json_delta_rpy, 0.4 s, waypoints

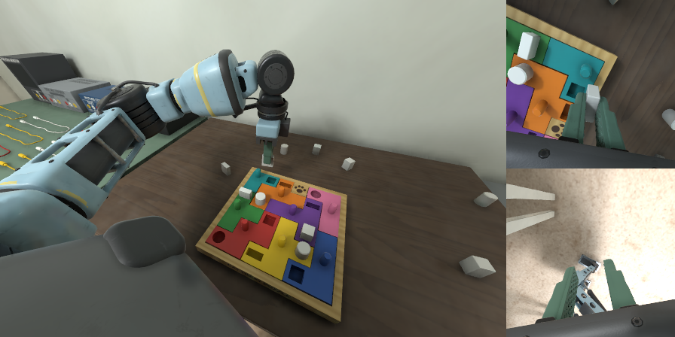R 169 -505 111, 1 1 -100, -79 -62 -1, 33. L 535 265 94, 0 0 -100, 90 44 0, 13. Base. Head 40 41. Camera 221 54 375, 58 49 -65, 64 -77 0

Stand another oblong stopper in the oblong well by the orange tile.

{"right": {"position": {"x": -0.1, "y": 0.0, "z": -0.5}}, "left": {"position": {"x": 0.5, "y": -62.5, "z": -22.5}, "rotation": {"roll": -0.2, "pitch": -0.2, "yaw": -10.4}, "grip": 0.00}}
